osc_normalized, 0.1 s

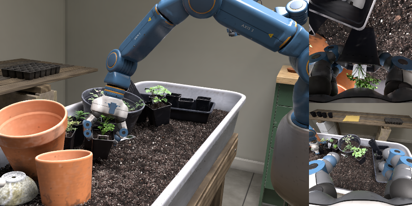R 448 146 406, 55 77 -31, 81 -59 -4, 78, tips 0 -51 116, 15 49 117, -15 49 117. L 305 659 92, -16 28 -95, -17 -95 -25, 53, tips 0 38 116, 15 -36 117, -15 -39 117. Camera -673 929 455, 89 -39 -25, -39 -92 6

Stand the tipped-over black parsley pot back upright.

[0.000, 0.000, 0.000, 0.000, 0.000, 0.000, -0.37, 0.000, 0.000, 0.000, 0.000, 0.000, 0.000, 0.000, 0.000, 0.000, 0.019, -0.002, -0.010, 0.010, 0.071, -0.007, 0.34, 0.000, 0.000, 0.000, 0.000, 0.000, 0.000, 0.000, 0.000, 0.000]
